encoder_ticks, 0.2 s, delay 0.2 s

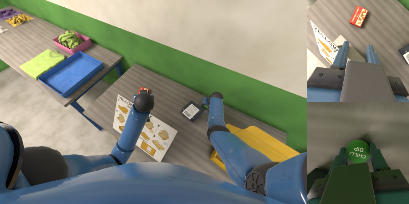R joints 18 29 48 0 -59 -1, 629 -394 800, 30 -9 -95, -29 -96 0, 54. L joints -32 5 134 -27 -108 20, 470 84 1102, 60 14 -79, 10 -99 -10, 42. Torso joints 756. Base. Camera 99 4 1668, 53 3 -85, 6 -100 0
2254,2377,2595,2052,1378,2034,54,1679,2102,3576,1735,818,2280,42,756,0,0,2048

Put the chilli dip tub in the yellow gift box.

2302,2259,2906,2093,1132,1946,51,1679,2102,3576,1735,818,2280,42,756,0,0,2048
